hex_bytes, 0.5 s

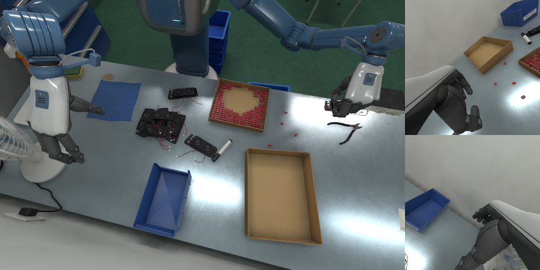R -363 515 216, 0 100 0, -22 0 -98, 136, tips 21 -15 175, 30 148 177, 6 149 178, -18 150 173, -40 147 146. L 538 689 401, -2 100 -2, 22 2 98, 20, tips 23 -36 156, 24 -92 156, 9 -62 105, -14 -57 93, -30 -56 84. Camera 830, -2 93 38, 100 2 0

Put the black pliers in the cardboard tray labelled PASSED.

800800800800800800000800800800800800800800800800800800800800800800368888A1D81A7FE7F2E8A8147F28017F87AE8237F87F58207F8801817805809805
